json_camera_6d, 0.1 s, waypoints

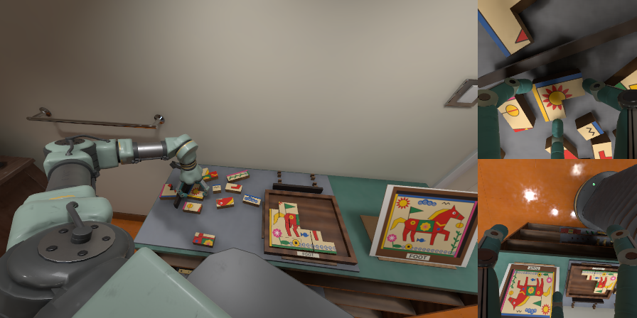R 453 287 159, 0 74 67, -85 -35 39, 142, tips 0 -82 147, 71 41 147, -71 41 147. L -189 136 761, 0 74 67, -6 -67 74, 76, tips 0 47 145, 40 -23 144, -39 -22 143. Base. Camera 1418, 0 -74 -68
{"right": {"position": [0.453, 0.287, 0.159], "rotation": [-0.525, 0.573, -0.629, -0.851, -0.354, 0.388], "gripper": 0.142, "thumb": [0.000, -0.082, 0.147], "index": [0.071, 0.041, 0.147], "middle": [-0.071, 0.041, 0.147]}, "left": {"position": [-0.189, 0.136, 0.761], "rotation": [-0.998, 0.040, -0.042, -0.058, -0.672, 0.738], "gripper": 0.076, "thumb": [0.000, 0.047, 0.145], "index": [0.040, -0.023, 0.144], "middle": [-0.039, -0.022, 0.143]}, "base": [0.000, 0.000, 0.000]}

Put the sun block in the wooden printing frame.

{"right": {"position": [0.453, 0.287, 0.160], "rotation": [-0.525, 0.573, -0.629, -0.851, -0.352, 0.389], "gripper": 0.142, "thumb": [0.000, -0.082, 0.147], "index": [0.071, 0.041, 0.147], "middle": [-0.071, 0.041, 0.147]}, "left": {"position": [-0.189, 0.138, 0.762], "rotation": [-0.998, 0.044, -0.049, -0.066, -0.672, 0.737], "gripper": 0.056, "thumb": [0.000, 0.038, 0.146], "index": [0.031, -0.018, 0.146], "middle": [-0.031, -0.018, 0.145]}, "base": [0.000, 0.000, 0.000]}
